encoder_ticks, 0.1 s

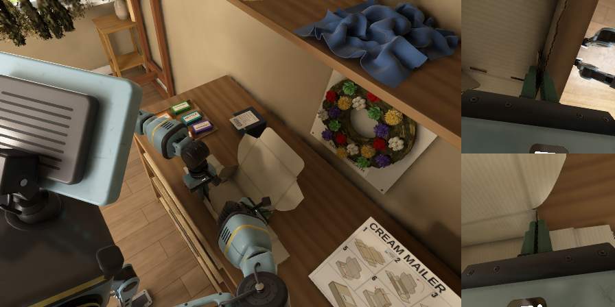R joints 125 26 -125 103 38 -58 104, 617 -135 74, 72 -2 -70, -1 -100 1, 3. L joints 100 28 -86 99 81 -79 -18, 482 61 51, -1 -19 -98, -100 -2 2, 9. Torso joints 427. Base. Camera 251 -404 946, 37 50 -78, 82 -57 3
3467,2341,622,3221,2484,1386,3236,3,3183,2362,1071,3170,2972,1145,1840,9,427,0,0,2048

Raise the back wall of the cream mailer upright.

3382,2350,617,3273,2219,1265,3375,0,3184,2354,1073,3157,2967,1150,1838,0,427,0,0,2048
